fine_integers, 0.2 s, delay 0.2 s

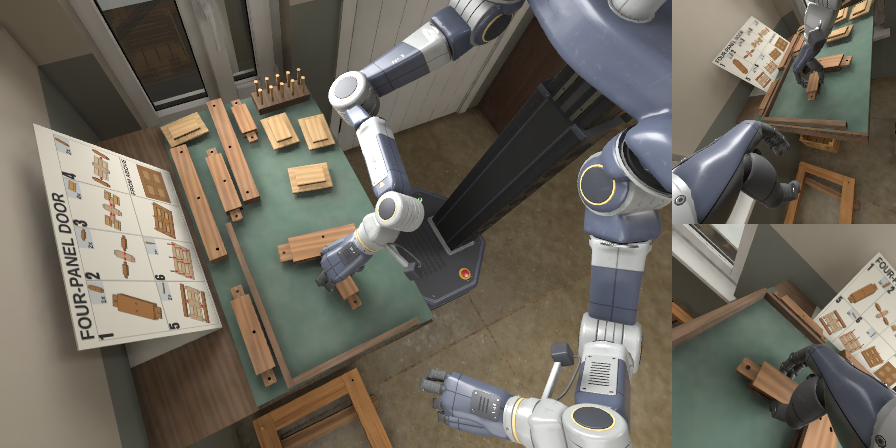R 509 105 36, 0 0 -100, 99 10 0, 33, tips 15 22 124, 24 70 126, 6 70 125, -10 40 63, -21 39 56. L 441 387 143, 0 0 -100, -71 71 0, 46, tips 15 -16 124, 24 -77 125, 6 -77 125, -10 -40 66, -22 -39 60. Base. Camera 662 259 825, -23 -32 -92, -90 42 8
50901,10546,3627,21026,23329,-33,3266,1494,2241,12414,2373,6989,12558,590,7024,12479,-972,4020,6271,-2067,3926,5621,44067,38738,14255,-12006,29019,40,4614,1485,-1608,12406,2360,-7722,12516,619,-7722,12526,-985,-4010,6643,-2162,-3895,5998,0,0,0

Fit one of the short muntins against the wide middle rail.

51798,11636,3645,22798,21582,-16,1766,1699,4152,11959,2265,5821,12251,594,6131,12180,-969,4017,5921,-2079,3980,5322,44093,38748,14237,-12007,29019,47,4641,1502,-1582,12397,2340,-7760,12511,616,-7687,12508,-987,-4010,6650,-2145,-3897,6009,1,3,0
